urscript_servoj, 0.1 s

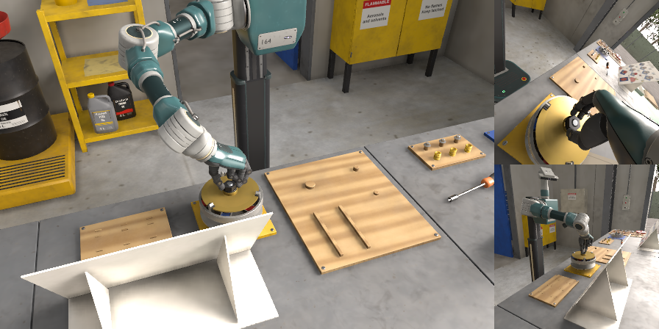R joints 97 55 -110 65 -43 79 86, 560 -315 984, -1 0 -100, -8 100 0, 24, tips 16 28 124, 24 66 126, 5 67 125, -10 43 55, -22 42 51. Torso joints 723. Base. Camera 1333 -544 1670, -74 27 -62, 36 93 -3
servoj([1.6907, 0.9669, -1.9237, 1.1282, -0.7453, 1.3818, 1.4988])
rq_move(191)
set_thumb([0.016, 0.028, 0.124])
set_index([0.024, 0.066, 0.126])
set_middle([0.005, 0.067, 0.125])
set_ring([-0.010, 0.043, 0.055])
set_little([-0.022, 0.042, 0.051])
set_torso([0.723])
set_base([0.000, 0.000, 0.0000])

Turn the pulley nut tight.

servoj([1.6904, 0.9662, -1.9228, 1.1258, -0.7466, 1.3843, 1.4918])
rq_move(184)
set_index([0.023, 0.068, 0.126])
set_middle([0.005, 0.070, 0.125])
set_ring([-0.010, 0.044, 0.055])
set_base([0.000, 0.000, -0.0003])
